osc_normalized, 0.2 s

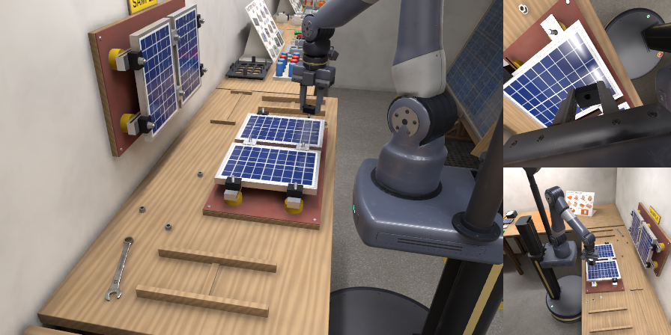R 315 -225 152, 1 1 -100, -96 28 -1, 35. Base. Camera 258 873 604, 17 -84 -52, -98 -21 1

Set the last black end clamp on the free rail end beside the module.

[0.023, -0.320, 0.033, -0.008, -0.001, 0.209, 0.48, 0.000, 0.000, 0.000]
